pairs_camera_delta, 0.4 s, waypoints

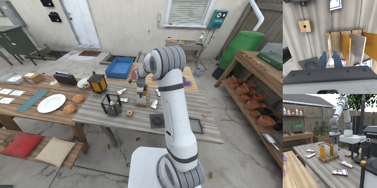R -3 12 833, 1 70 72, 14 -71 69, 20. Base. Camera 760, 0 -69 -72

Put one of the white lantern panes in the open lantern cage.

position x=+0 y=+0 z=+0 grip=-20 | base forward=+0 left=+0 turn_left=+0.0
